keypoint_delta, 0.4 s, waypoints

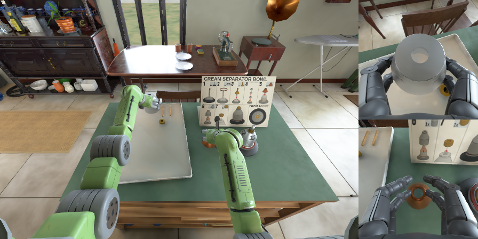R 164 607 484, -4 71 71, 100 0 6, 21, tips 19 -19 146, 18 18 147, -18 23 148, -18 -23 148. L -178 598 712, 18 77 62, 96 0 -28, 91, tips 19 55 147, 18 -52 147, -18 -52 147, -18 53 147. Base. Camera 691, 0 72 70, 100 0 0

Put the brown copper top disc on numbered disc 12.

R508400500496500500505500500t500499500i500501500m500494499r500507498 L500499499485500505515500497t500490501i500522499m500520500r500477500 B500500500
